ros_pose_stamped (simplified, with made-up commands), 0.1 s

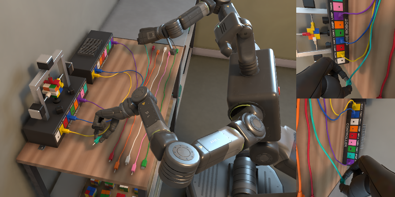R 596 -323 68, 40 -65 -64, 85 53 0, 1, tips 15 36 124, 16 59 125, 7 44 68, -10 40 60, -21 40 55. L 603 308 68, 26 72 -64, -94 34 0, 1, tips 15 -35 124, 16 -58 125, 7 -44 68, -10 -40 60, -21 -39 55. Base. Camera 275 922 930, 16 -69 -70, -97 -23 0
right_pose: {position: {x: 0.5956, y: -0.3230, z: 0.0679}, orientation: {x: 0.440, y: 0.793, z: -0.206, w: 0.368}}
right_gripper: {position: 0.0006}
right_thumb: {thumb_x: 0.0150, thumb_y: 0.0359, thumb_z: 0.1241}
right_index: {index_x: 0.0160, index_y: 0.0588, index_z: 0.1252}
right_middle: {middle_x: 0.0068, middle_y: 0.0442, middle_z: 0.0681}
right_ring: {ring_x: -0.0098, ring_y: 0.0401, ring_z: 0.0604}
right_little: {little_x: -0.0212, little_y: 0.0399, little_z: 0.0546}
left_pose: {position: {x: 0.6032, y: 0.3081, z: 0.0682}, orientation: {x: -0.520, y: 0.742, z: 0.242, w: 0.347}}
left_gripper: {position: 0.0009}
left_thumb: {thumb_x: 0.0148, thumb_y: -0.0353, thumb_z: 0.1240}
left_index: {index_x: 0.0165, index_y: -0.0581, index_z: 0.1255}
left_middle: {middle_x: 0.0065, middle_y: -0.0443, middle_z: 0.0683}
left_ring: {ring_x: -0.0097, ring_y: -0.0398, ring_z: 0.0605}
left_little: {little_x: -0.0211, little_y: -0.0393, little_z: 0.0547}
base: {forward: 0.0000, left: 0.0000, turn_left: 0.000}

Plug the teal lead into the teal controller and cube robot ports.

right_pose: {position: {x: 0.6145, y: -0.3150, z: 0.0826}, orientation: {x: 0.375, y: 0.826, z: -0.169, w: 0.384}}
right_gripper: {position: 0.0000}
right_thumb: {thumb_x: 0.0160, thumb_y: 0.0473, thumb_z: 0.1203}
right_index: {index_x: 0.0177, index_y: 0.0479, index_z: 0.1213}
right_middle: {middle_x: 0.0068, middle_y: 0.0443, middle_z: 0.0651}
right_ring: {ring_x: -0.0098, ring_y: 0.0411, ring_z: 0.0574}
right_little: {little_x: -0.0212, little_y: 0.0410, little_z: 0.0526}
left_pose: {position: {x: 0.6193, y: 0.2512, z: 0.0829}, orientation: {x: -0.445, y: 0.791, z: 0.202, w: 0.368}}
left_gripper: {position: 0.0000}
left_thumb: {thumb_x: 0.0169, thumb_y: -0.0472, thumb_z: 0.1205}
left_index: {index_x: 0.0180, index_y: -0.0467, index_z: 0.1214}
left_middle: {middle_x: 0.0065, middle_y: -0.0443, middle_z: 0.0653}
left_ring: {ring_x: -0.0097, ring_y: -0.0408, ring_z: 0.0575}
left_little: {little_x: -0.0211, little_y: -0.0403, little_z: 0.0527}
base: {forward: 0.0001, left: 0.0000, turn_left: 0.000}
